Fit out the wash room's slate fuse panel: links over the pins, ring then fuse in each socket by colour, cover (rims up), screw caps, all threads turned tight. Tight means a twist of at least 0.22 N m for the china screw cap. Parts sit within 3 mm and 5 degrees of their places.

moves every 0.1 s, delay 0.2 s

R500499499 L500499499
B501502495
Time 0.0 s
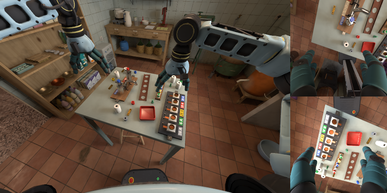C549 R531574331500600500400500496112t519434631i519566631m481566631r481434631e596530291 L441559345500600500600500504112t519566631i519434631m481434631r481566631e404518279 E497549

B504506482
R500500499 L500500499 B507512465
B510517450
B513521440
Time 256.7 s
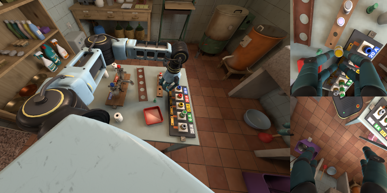C557 R615571254500600500446500584112t519434631i519566631m481566631r481434631e617539181 L539607332500600501596500530016t518516631i519483631m481489629r481510629e461551338 E535557

L534496449499514500500t500496499i500507498m500501500r500499500
L530504455499512499500t500493498i500511496m500505498r500495498
L524509464500510499500t500492497i500513495m500507497r500493497
L516511475500507499500i500512496m500505498
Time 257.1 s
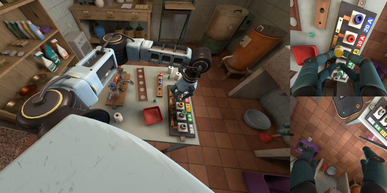C557 R614571254500600500446500584112t519434631i519566631m481566631r481434631e616539182 L550606316499600500599501515016t518516631i519484631m481489629r481510629e475550335 E535557

L508508485t500494498i500509497m500501500r500499500
Lt500496499i500508497m500499501r500501501
L500501498m500498501r500502501
Lt500496499i500507498r500502501
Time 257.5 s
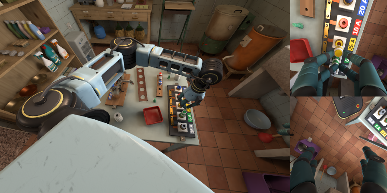C557 R614571254500600500446500584112t519434631i519566631m481566631r481434631e616539182 L554609310500600500600500509016t518516631i519484631m481492628r481507628e481552333 E535557

Lt500497499i500506498m500497501r500503501
Li500505498m500497501r500503501
Lt500498499i500504498m500497501r500503501
Lt500497499
Lt500496499i500507498m500501500r500499500
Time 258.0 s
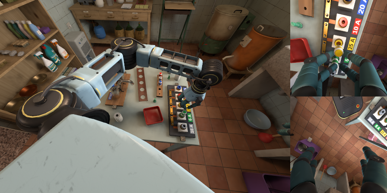C557 R614571254500600500446500584112t519434631i519566631m481566631r481434631e616539182 L554609310500600500600500509016t518516631i519484631m481489629r481510629e481552333 E535557

Lt500493498i500511497m500505498r500495498
Lt500492497i500512496m500507497r500493497
hold
Lt500494498i500510497m500501500r500499500
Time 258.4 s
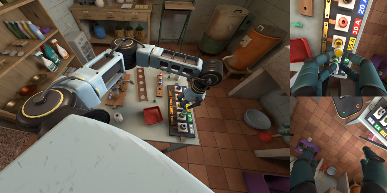C557 R614571254500600500446500584112t519434631i519566631m481566631r481434631e616539182 L554609310500600500600500509015t518516631i519484631m481491629r481508629e481552333 E535557

Lt500495499i500508498m500499501r500501501
Lt500496499m500498501r500502501
Li500507498m500497501r500502501
L498500500t500497499i500505498m500496501r500503501
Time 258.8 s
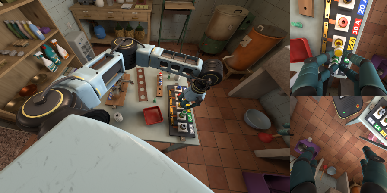C557 R614571254500600500446500584112t519434631i519566631m481566631r481434631e616539182 L554609310500600500600500509016t518516631i519484631m481491628r481508628e481552333 E535557

Lt500498499i500504498r500504501
Lm500497501r500504501
Lt500498500i500504499
Lt500495499i500508498m500502500r500498500
Lt500492498i500512496m500507498r500493498
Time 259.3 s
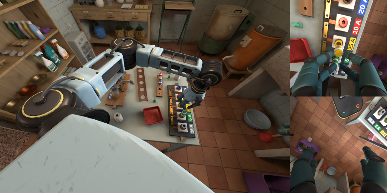C557 R614571254500600500446500584112t519434631i519566631m481566631r481434631e616539182 L554609310500600500600500509016t518516631i519484631m481488629r481511630e481552333 E535557

Lt500493498i500510497m500505498r500494498
Lt500495498i500507497m500501499r500499499
Lt500497499i500506498m500497501r500503501
Lt500498499i500505498m500496501r500504501
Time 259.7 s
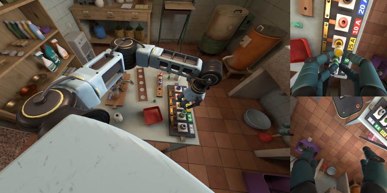C557 R614571254500600500446500584112t519434631i519566631m481566631r481434631e616539182 L554609310500600500600500509015t518515631i519484631m481492628r481507628e481552333 E535557

Li500504499m500496502r500504502
Li500503499m500496501r500504501
L498500501502500500500i500504499m500498501r500502501
L498502503504500500500
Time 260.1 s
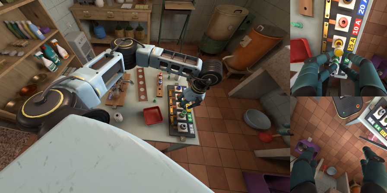C557 R614571254500600500446500584112t519434631i519566631m481566631r481434631e616539182 L554609310500600500600500509016t518516631i519484631m481488630r481511630e481552333 E535557

L498505503505500500500t500496499i500507498m500502499r500498499
L499507503504500500500m500503499r500497499
L499509502
L498510501i500506498m500501500r500499500
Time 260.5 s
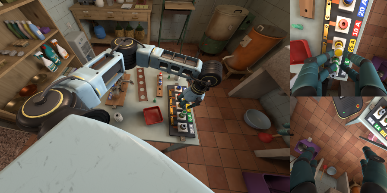C557 R614571254500600500446500584112t519434631i519566631m481566631r481434631e616539182 L554611311500600505600500509016t518516631i519484631m481488629r481511630e482552332 E535557

L498510500t500497499i500505498m500499500r500501500
L498509500i500504499m500498501r500502501
Lt500498500i500503499m500497501r500503501
hold
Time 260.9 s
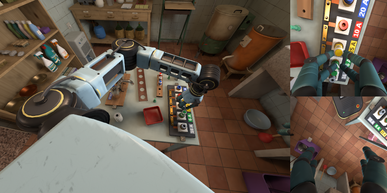C557 R614571254500600500446500584112t519434631i519566631m481566631r481434631e616539182 L554614311500600506600500509016t518516631i519484631m481489629r481510629e482554332 E535557

hold
Lt500499499i500502499
Lt500499500i500501500
Lt500501500i500499500
Lt500503500i500497500m500497500r500503500
Lt500505500i500495500m500495500r500505500
Lt500507500i500494500m500492501r500509501
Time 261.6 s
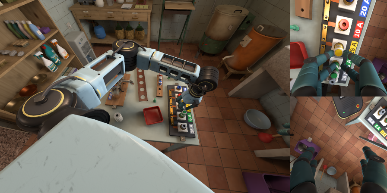C557 R614571254500600500446500584112t519434631i519566631m481566631r481434631e616539182 L554615311500600506600500509019t518518631i519482631m481486630r481513630e482554332 E535557

Lt500505500
Lt500502500m500495501r500506501
Lm500497500
Lr500502500
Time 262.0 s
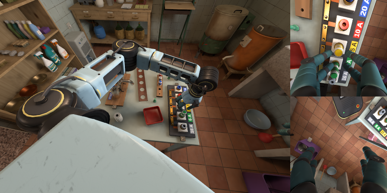C557 R614571254500600500446500584112t519434631i519566631m481566631r481434631e616539182 L554615311500600506600500509031t518524631i519476631m481478631r481521631e482554332 E535557

hold
L499495500
L498488500
L496478504
L493471510
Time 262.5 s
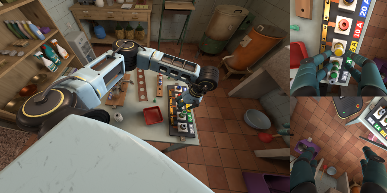C557 R614571254500600500446500584112t519434631i519566631m481566631r481434631e616539182 L554614311500600506600500509031t518524631i519476631m481477631r481523631e482553332 E535557

L487468520
L480470530499501500500
L474480540498500500500
L470490547498500500500
